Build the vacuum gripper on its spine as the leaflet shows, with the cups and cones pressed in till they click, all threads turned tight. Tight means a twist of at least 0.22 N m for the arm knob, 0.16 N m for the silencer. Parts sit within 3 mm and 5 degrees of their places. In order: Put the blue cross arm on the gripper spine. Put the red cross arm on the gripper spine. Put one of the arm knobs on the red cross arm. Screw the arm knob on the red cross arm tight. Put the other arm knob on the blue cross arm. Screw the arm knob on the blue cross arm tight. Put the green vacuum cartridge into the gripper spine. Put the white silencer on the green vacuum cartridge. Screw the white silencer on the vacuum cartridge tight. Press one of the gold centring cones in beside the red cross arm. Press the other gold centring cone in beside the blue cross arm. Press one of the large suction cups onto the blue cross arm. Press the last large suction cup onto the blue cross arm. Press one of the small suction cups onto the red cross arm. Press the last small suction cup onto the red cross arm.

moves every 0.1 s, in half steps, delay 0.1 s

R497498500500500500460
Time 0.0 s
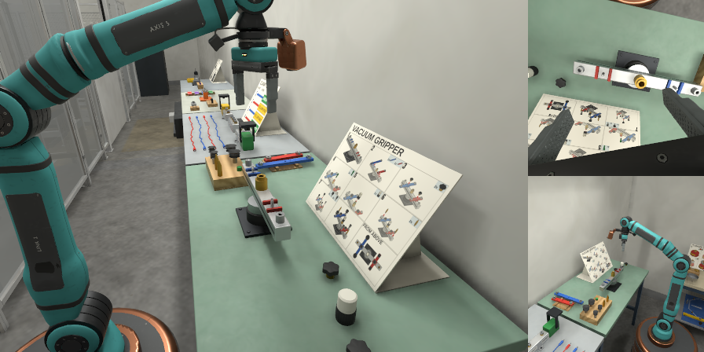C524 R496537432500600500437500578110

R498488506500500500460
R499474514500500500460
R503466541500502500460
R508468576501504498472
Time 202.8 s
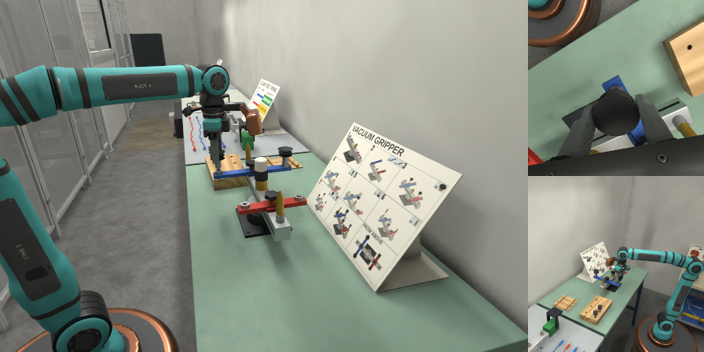C524 R464584475500600500502500600048

R498512498
R498512500
R498512500
R500510500
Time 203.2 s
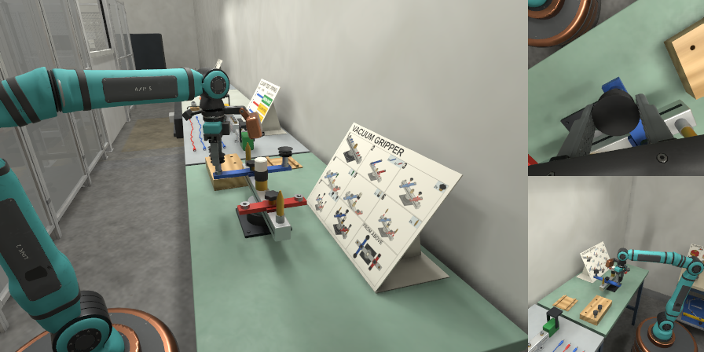C524 R464587475500600500502500600048

R500510500
R500514500
R500516500
R500518500
R498518500
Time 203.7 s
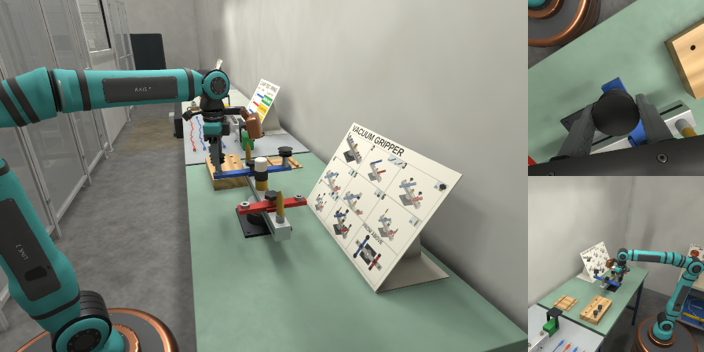C524 R464587475500600500502500600048

R498498500
hold
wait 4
R498496500
R498492500
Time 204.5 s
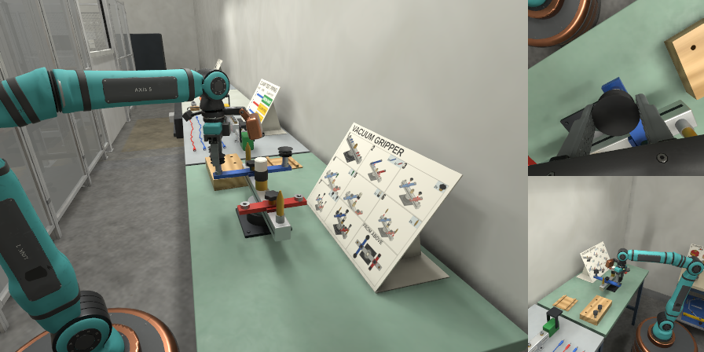C524 R464587475500600500502500600048

hold
hold
R498498498
hold
hold
hold
R498498500500500500514
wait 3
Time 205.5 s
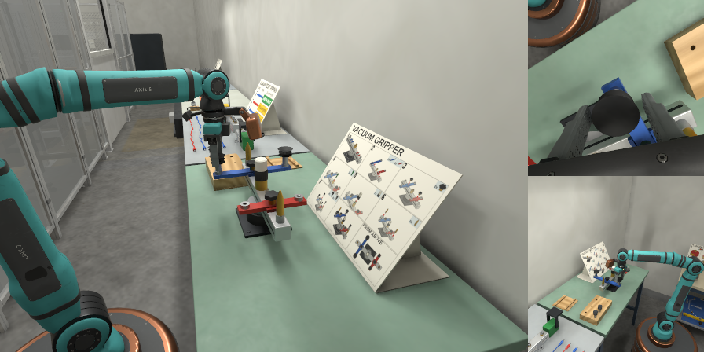C524 R464587475500600500502500600062

R498496498
R498482498
R498462500
R494444522500502500500
R487438548500508500500
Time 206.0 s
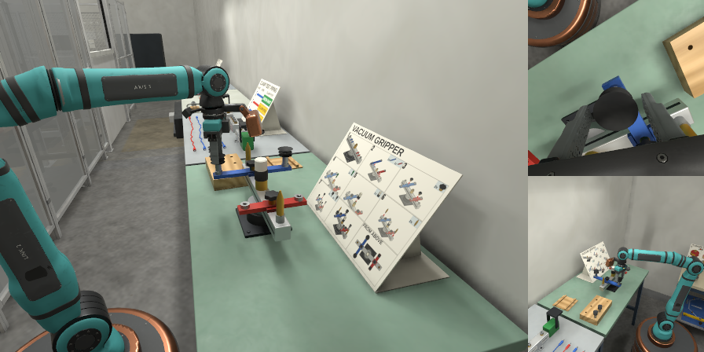C524 R464583475500600500502500600062

R480450587500514500500
R474468611500520500500
R470488630500524500500
R468502635500528500500
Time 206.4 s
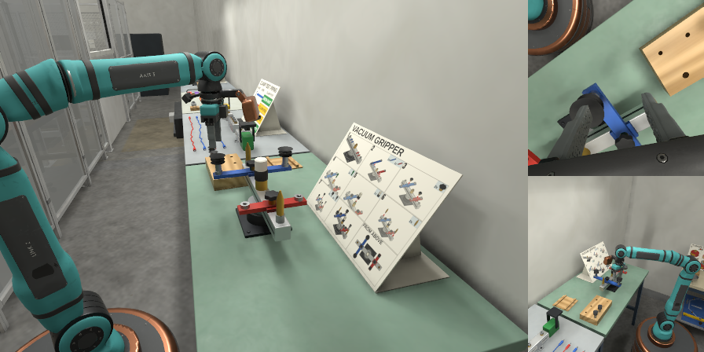C524 R461576489500600500510500599062

R468512635502530502500
R468522635502532502500
R469532631502532502500
R469540632500532500500
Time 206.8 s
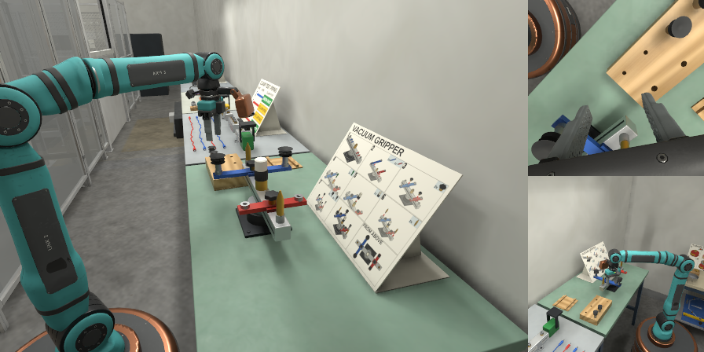C524 R456578512500600500528500596062

R471550627500530500500
R470558622502530499500
R474568609503526501500
R477576593503520501500
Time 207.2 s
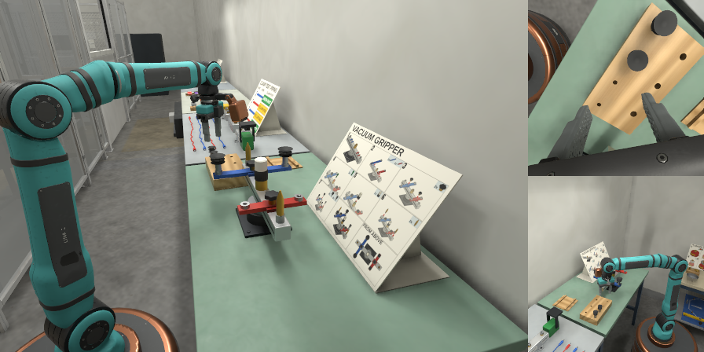C524 R451587534501600499545500589062

R485574562501514502500
R492562534
R496538509
hold
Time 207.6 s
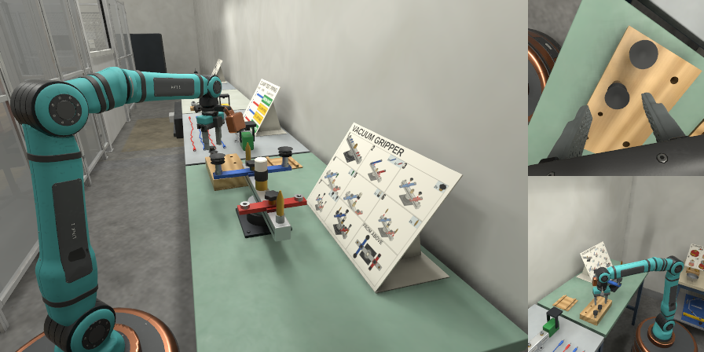C524 R449599545500600499552501586062

R501504497
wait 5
R500496496
hold
hold
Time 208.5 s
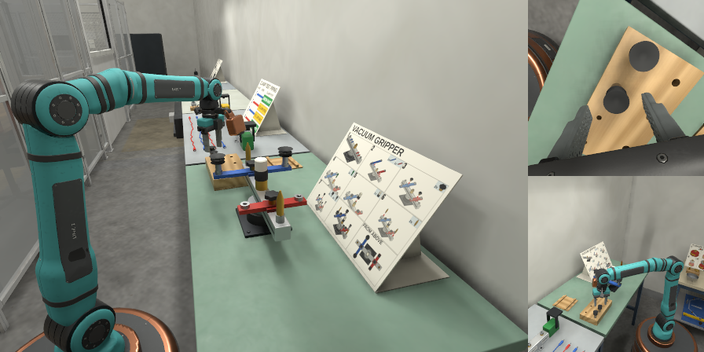C524 R449600545500600500552500586062

hold
R502514499500500500488
R502532499
R502546499
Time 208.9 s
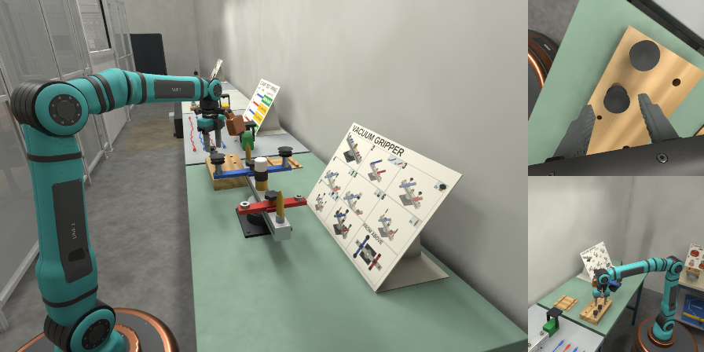C524 R449601544500600500552500586050

R499544498
R499530498
hold
hold
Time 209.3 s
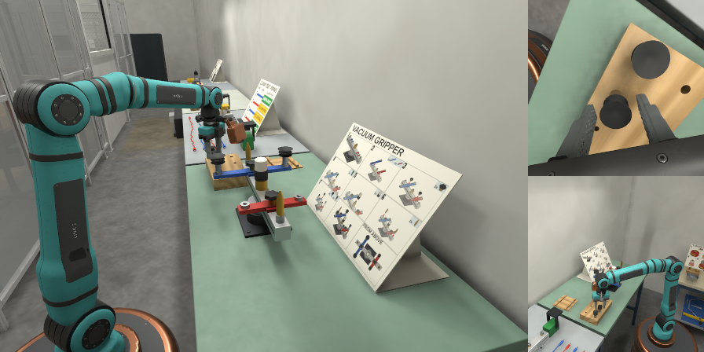C524 R449609545500600499552501586050

hold
R500498496502500499460
R500498496502500499460
R498498497500500500460
R499498498500500500500
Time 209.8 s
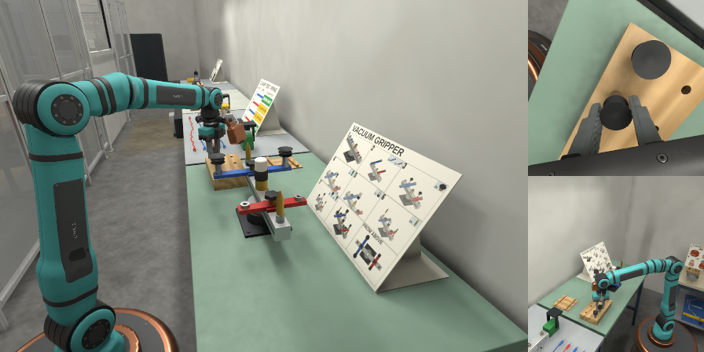C524 R449609545500600500552500586032

R499494498
R501482497
R501466497
R501444497
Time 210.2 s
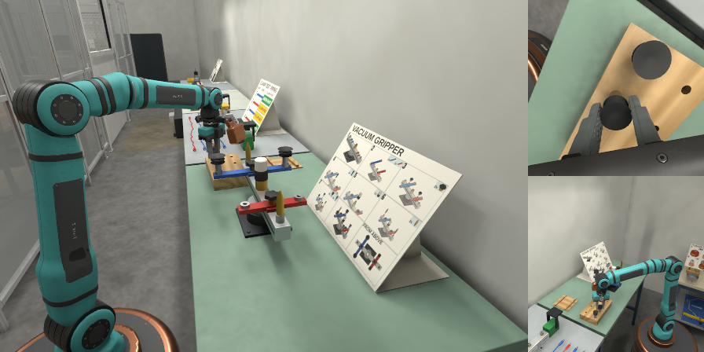C524 R449608545500600500552500586032

R500426493500498500500
R504404476500494500500
R512392458500492500500
R519388433500488500500
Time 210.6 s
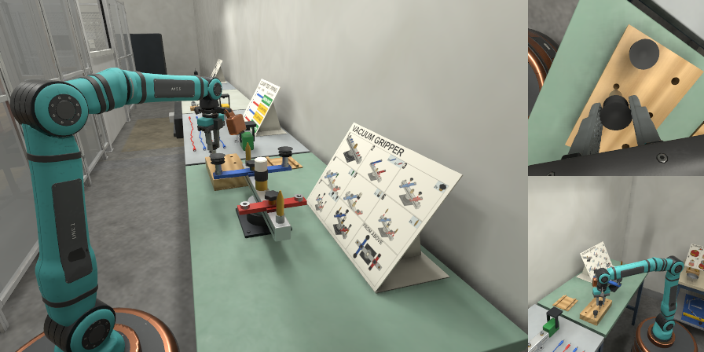C524 R450598544500600500551500586032

R524392417500486500500
R529404404500484500500
R531414396500484500500
R534426388500482500500
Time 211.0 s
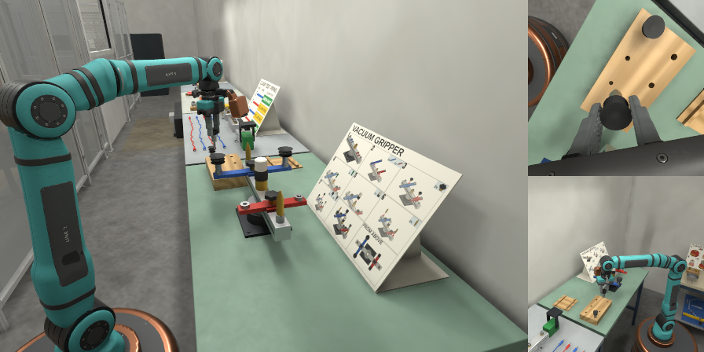C524 R453580532500600500544500590032

R536434382500482500500
R538444377498480501500
R539454375497480499500
R541470372497478499500
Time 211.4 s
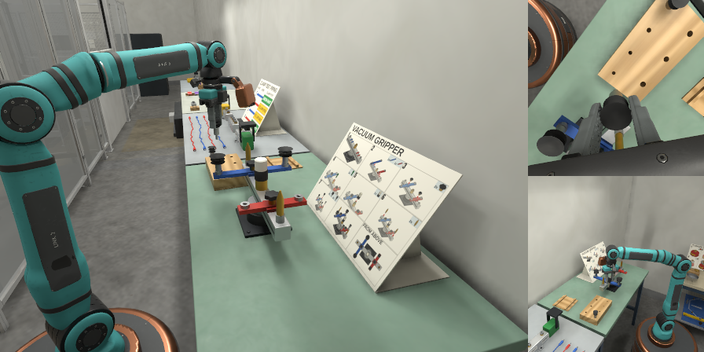C524 R459568512500600501534499594032

R539482369499478498500
R540492367499478498500
R540496366500478498500
R542498368498478498500
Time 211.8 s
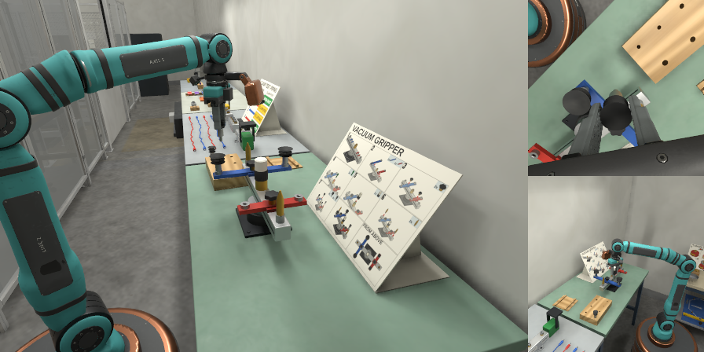C524 R466564491500600501522500598032

R542498368498478498500
R542500368498478498500
R540498366500478498500
R540498366500480500500
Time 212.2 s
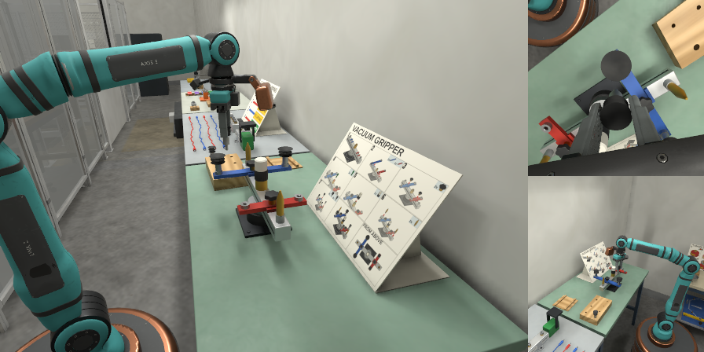C524 R474564469500600500509500600032

R541500368498480500500
R541500369498482500500
R540502368498482498500
R540514371498484498500
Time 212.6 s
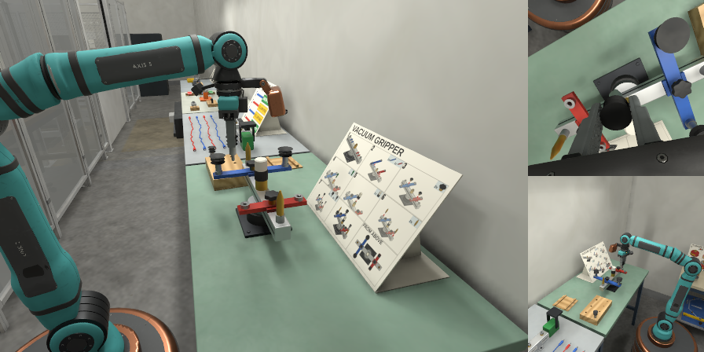C524 R481564447499600501497499600032

R537530376498484498500
R530558400498486500500
R522578428498490500500
R511578461498494500500
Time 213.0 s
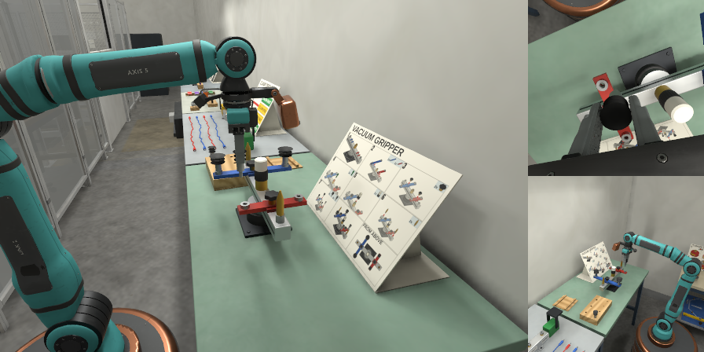C524 R487569426500600501487499599032

R504564482
R501536494
hold
R498502500
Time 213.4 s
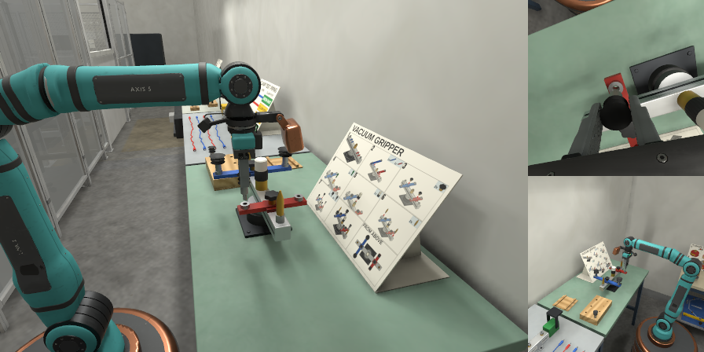C524 R489580421500600500485500599032

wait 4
R496498501
hold
hold
hold
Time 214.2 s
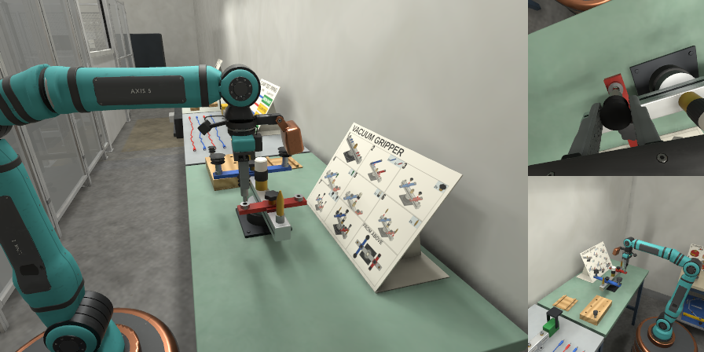C524 R489581421500600500485500599032

hold
R498498500
R498502500
R498506500
R498510500
R498510500
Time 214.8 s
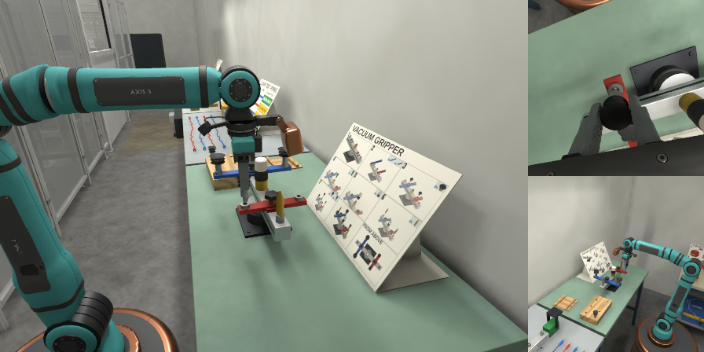C524 R489582421500600500485500599032

R498512500
R498512500
R498512500
R498512500
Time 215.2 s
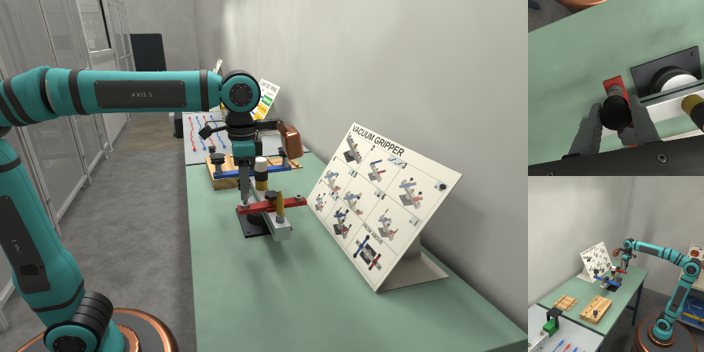C524 R489584421500600500485500599032

R498512500
R498512500
R498512500
R498510500
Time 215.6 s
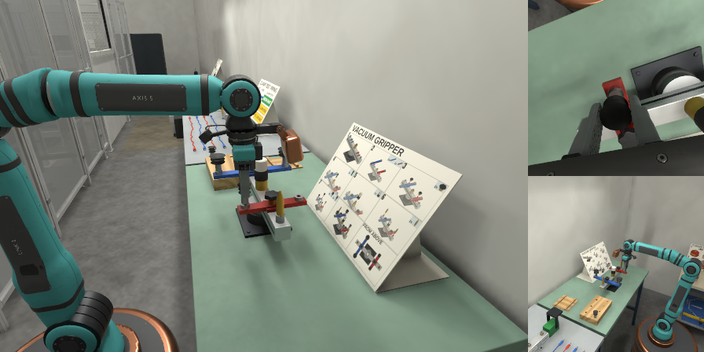C524 R489587421500600500485500599032

R498510500
R498512500
R498514500
R498516500
R498518500
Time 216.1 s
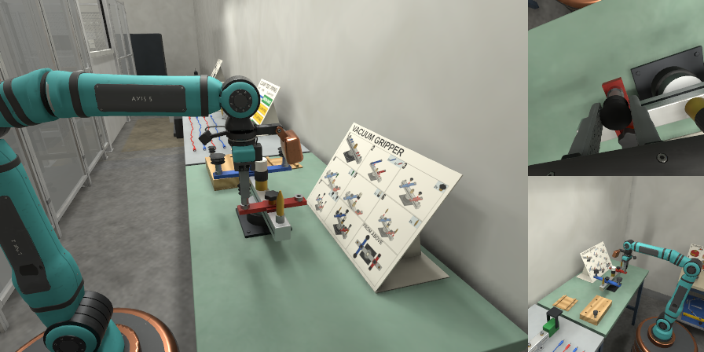C524 R489587421500600500485500599032

R498520500
R498498500500500500500
hold
hold
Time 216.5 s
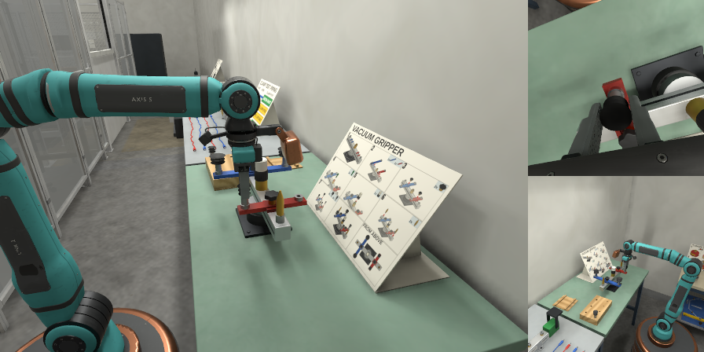C524 R489587421500600500485500599032

hold
hold
hold
R498494502
R498492502
hold
R498490502
hold
hold
R498498500
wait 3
R498498500500500500518
hold
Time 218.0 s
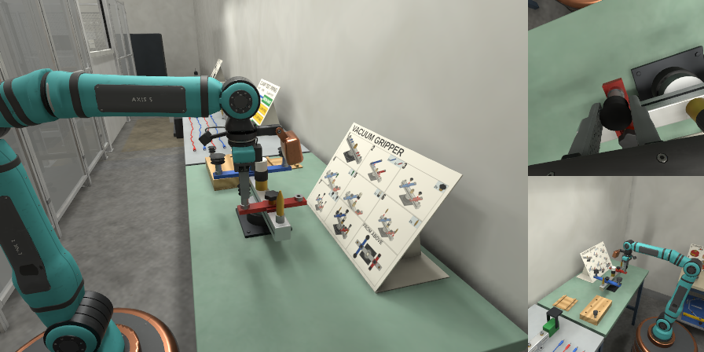C524 R489587421500600500485500599034

hold
hold
R496490499
R498470502
R494450511
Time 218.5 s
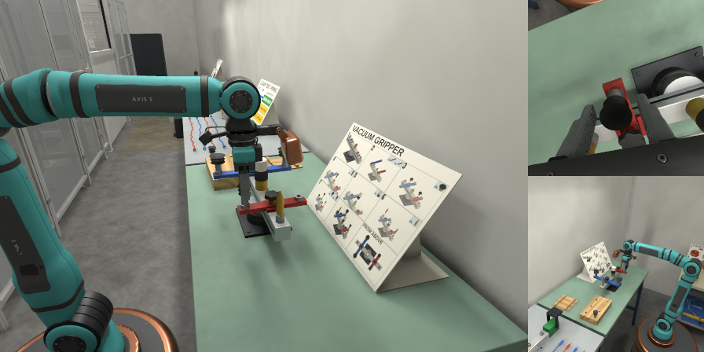C524 R489587421500600500485500599050

R486436536500498500500
R476440567
R466456600
R459476621500498500500
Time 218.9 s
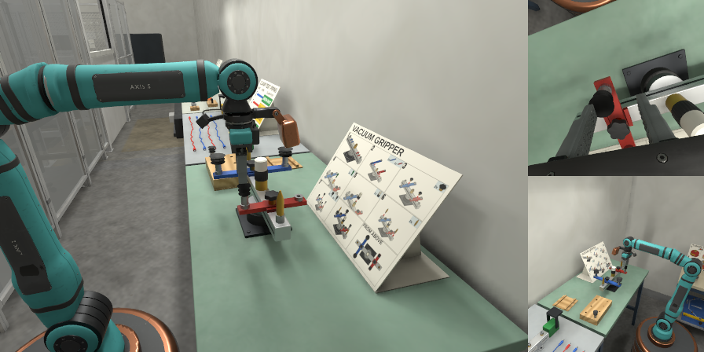C524 R486577428500600500484500599050

R454490632
R454496636
R453498636502498500500
R455500636
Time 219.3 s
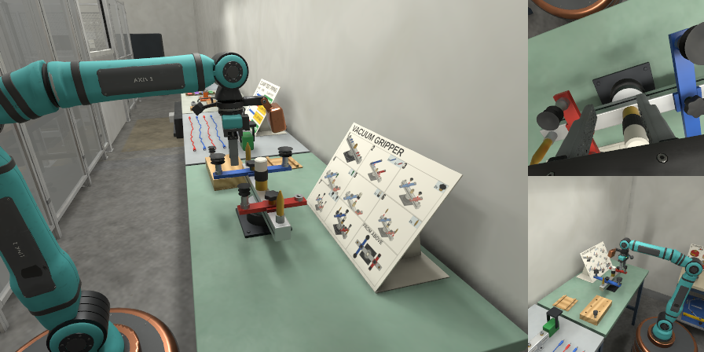C524 R479575450500600499483501599050

R455500636502496500500
R454500636
R453498636
R452498636502498500500
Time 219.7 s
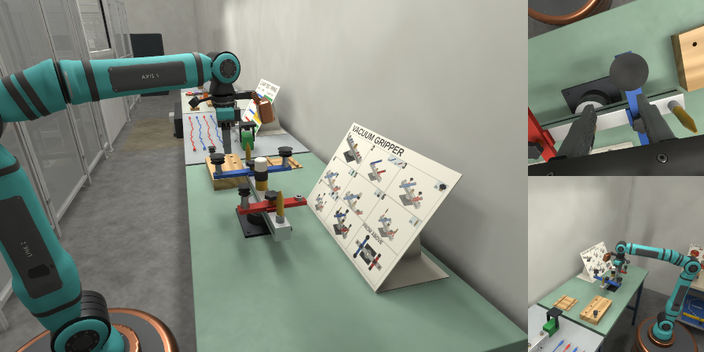C524 R472576473500600499481501598050

R454498638
R453500638502496500500
R455498636
R455500636
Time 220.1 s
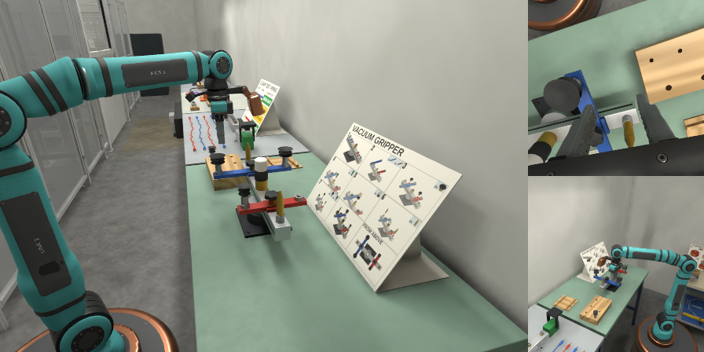C524 R465575496501600499480501598050

R455502636502498500500
R455510636
R455518636502496502500
R455526633
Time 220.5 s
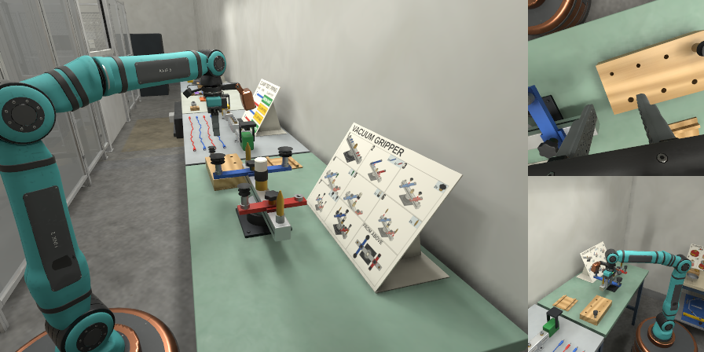C524 R457576519501600499479501598050

R457534632
R458544628502498500500
R459554624
R463564617502498500500
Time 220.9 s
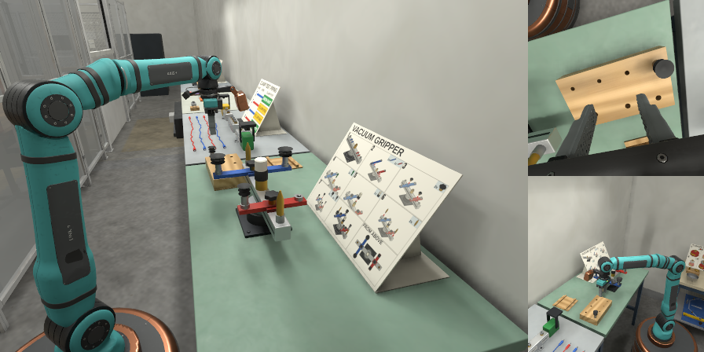C524 R450582541500600499477501597050

R467574603
R475578578
R484570548
R491552520
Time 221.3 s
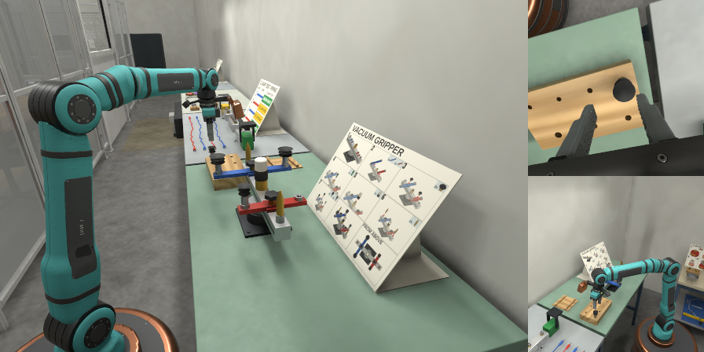C524 R445595558500600499476501597050

R497528505
R500512500
hold
hold
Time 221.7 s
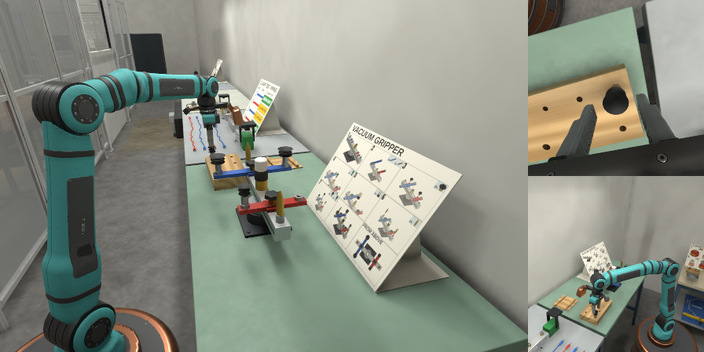C524 R444600560500600500476500597050

hold
hold
hold
R501496494
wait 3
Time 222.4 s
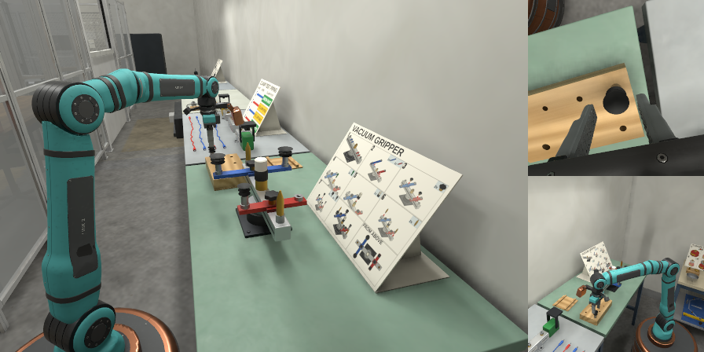C524 R444600560500600500476500597050

hold
R500514498
R500530498
R502544499
R500544498
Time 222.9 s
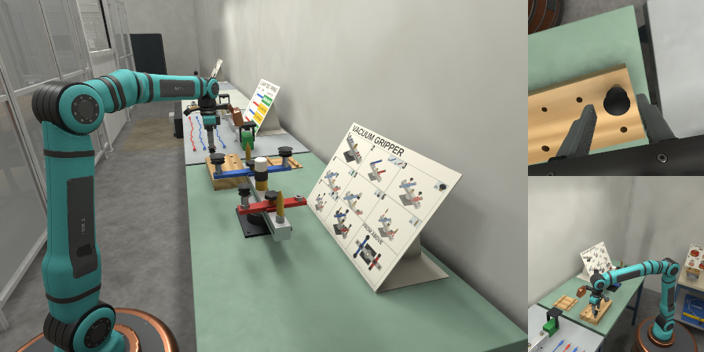C524 R444603560500600500476500597050

R500530498
hold
hold
hold
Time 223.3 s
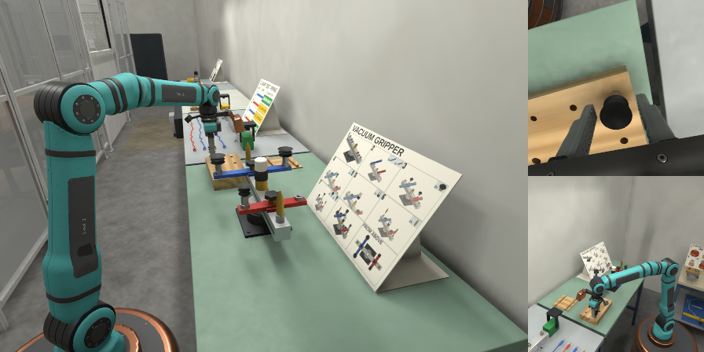C524 R445609560500600500476500597050

R499498496500498500460
R499498498500498500460
R499498498500500500462
hold
